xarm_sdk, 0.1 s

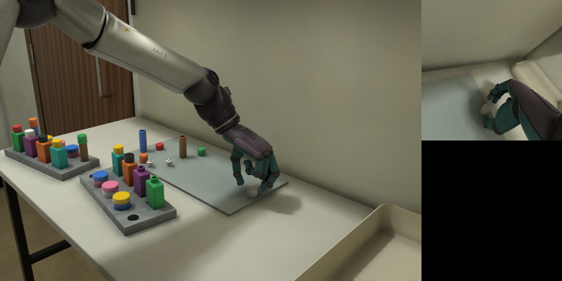R 651 -151 42, 0 0 -100, 45 -89 0, 36, tips 15 21 124, 24 72 126, 6 72 125, -10 40 66, -22 39 59. Base. Camera 32 -572 430, 70 61 -37, 66 -75 1
arm.set_servo_cartesian([651.3, -151.2, 42.1, -179.8, 0.2, 26.8])
arm.set_gripper_position(318)
arm.move_thumb(15.2, 21.4, 124.2)
arm.move_index(23.9, 72.4, 125.7)
arm.move_middle(6.1, 72.2, 125.4)
arm.move_ring(-9.5, 40.3, 65.8)
arm.move_little(-21.7, 39.1, 59.2)
base.move(0.0, 0.0, 0.0)

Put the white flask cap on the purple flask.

arm.set_servo_cartesian([651.9, -150.3, 40.8, -180.0, 0.1, 26.8])
arm.move_thumb(15.0, 21.4, 124.2)
arm.move_index(23.8, 72.5, 125.7)
arm.move_middle(6.1, 72.8, 125.3)
arm.move_ring(-9.5, 40.3, 65.6)
arm.move_little(-21.5, 39.1, 59.3)
base.move(0.0, 0.2, 0.0)
